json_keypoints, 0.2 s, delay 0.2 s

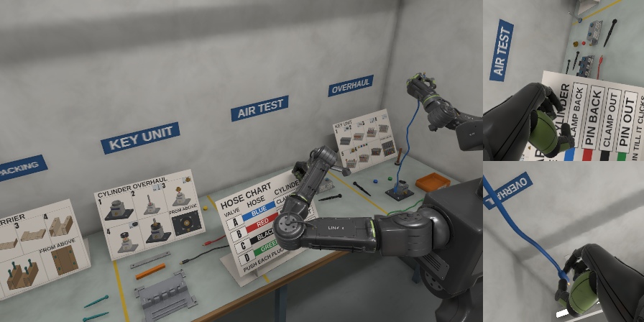R 533 -230 653, 51 -72 46, 82 58 -1, 1, tips 18 37 106, 19 60 107, 6 46 63, -10 44 55, -22 42 51. L 487 309 302, 11 41 -90, -92 39 7, 12, tips 17 -28 106, 17 -66 107, 6 -44 74, -10 -40 66, -21 -39 60. Base. Camera -412 810 1055, 82 -24 -52, -31 -95 -5
{"right": {"points": [471.3, -143.1, 598.1, 524.2, -236.0, 653.5, 541.5, -223.9, 653.4], "thumb": [17.9, 36.9, 105.7], "index": [18.6, 60.4, 107.4], "middle": [6.3, 45.6, 62.6], "ring": [-10.1, 43.8, 55.5], "little": [-21.7, 41.9, 50.7]}, "left": {"points": [474.1, 259.5, 411.0, 471.8, 315.2, 303.5, 501.7, 302.7, 301.3], "thumb": [17.1, -27.6, 106.4], "index": [17.4, -66.2, 107.4], "middle": [6.2, -43.9, 74.2], "ring": [-10.0, -40.1, 66.1], "little": [-21.5, -39.1, 59.7]}, "base": [0.0, 0.0, 0.000]}

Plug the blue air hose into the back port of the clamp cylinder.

{"right": {"points": [472.1, -142.6, 598.0, 525.4, -235.3, 653.4, 541.7, -223.8, 653.3], "thumb": [19.4, 46.3, 101.0], "index": [20.2, 51.6, 102.9], "ring": [-10.2, 43.9, 55.1], "little": [-21.3, 41.9, 51.0]}, "left": {"points": [474.6, 259.9, 410.7, 472.3, 315.6, 303.2, 502.2, 303.0, 301.0], "thumb": [17.0, -27.4, 106.5], "index": [17.0, -66.3, 107.5], "middle": [6.1, -43.9, 74.3], "ring": [-10.1, -40.1, 66.4], "little": [-21.5, -39.1, 59.8]}, "base": [-14.2, 5.5, -0.089]}
